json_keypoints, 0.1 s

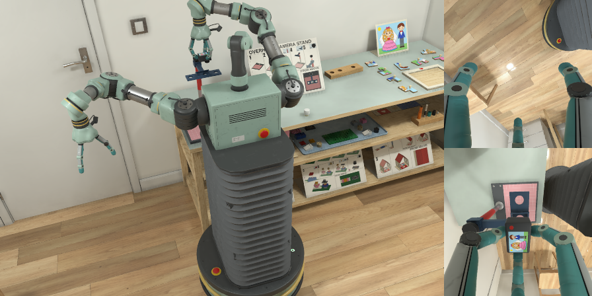R 468 46 399, 0 0 -100, -86 51 0, 42, tips 0 -28 147, 26 15 146, -25 14 146. L 49 609 252, 0 0 -100, 0 -100 0, 142, tips 0 82 147, 71 -41 147, -71 -41 147. Base. Camera -1361 399 1216, 79 -17 -59, -27 -96 -7
{"right": {"points": [467.7, 46.1, 519.2, 494.2, 30.4, 399.2, 441.1, 61.9, 399.2], "thumb": [0.0, -28.4, 146.6], "index": [25.6, 14.6, 146.2], "middle": [-24.9, 14.3, 145.9]}, "left": {"points": [49.1, 608.9, 371.9, 48.9, 527.5, 252.1, 48.9, 689.6, 251.7], "thumb": [0.0, 82.0, 146.6], "index": [71.1, -41.0, 146.5], "middle": [-71.1, -41.0, 146.5]}, "base": [0.0, 0.0, 0.000]}

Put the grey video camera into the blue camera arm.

{"right": {"points": [464.5, 62.0, 493.0, 484.2, 49.7, 373.0, 443.2, 72.1, 373.0], "thumb": [1.0, -11.4, 139.6], "index": [5.7, -0.3, 136.3], "middle": [-11.0, 5.2, 139.9]}, "left": {"points": [49.1, 608.6, 372.0, 48.9, 527.3, 252.2, 48.9, 689.4, 251.9]}}
